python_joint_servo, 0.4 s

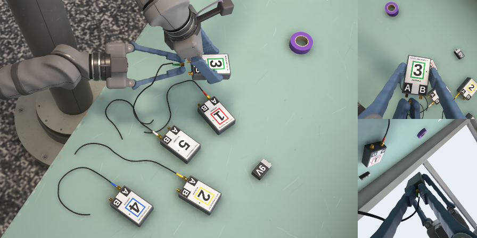R joints 20 26 -47 113 -161 23 -147, 540 61 168, 63 77 -8, -64 58 50, 7. L joints 93 20 -99 92 111 -118 -17, 592 112 174, 27 33 -91, 77 -64 0, 53. Camera 952 -343 1081, -31 31 -90, 69 72 1
right.servo_j([0.343, 0.460, -0.817, 1.978, -2.817, 0.403, -2.567])
right.gripper.move(0.007)
left.servo_j([1.615, 0.341, -1.728, 1.608, 1.934, -2.053, -0.301])
left.gripper.move(0.053)

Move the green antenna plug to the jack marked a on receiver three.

right.servo_j([0.330, 0.436, -0.815, 1.982, -2.845, 0.420, -2.572])
right.gripper.move(0.000)
left.gripper.move(0.044)
